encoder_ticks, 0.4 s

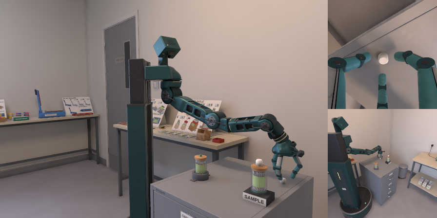R joints 36 62 38 19 -65 149, 621 -349 40, 0 0 -100, -99 14 0, 54, tips 0 -35 152, 31 18 152, -31 18 152. Torso joints 466. Base. Camera 265 -1418 422, -16 98 -8, 99 16 -2
2455,2754,2478,2269,1310,3748,54,0,-35,152,31,18,152,-31,18,152,466,0,0,2048

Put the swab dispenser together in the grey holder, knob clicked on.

2455,2751,2426,2279,1364,3726,31,0,-25,151,20,12,151,-21,12,151,466,0,0,2048
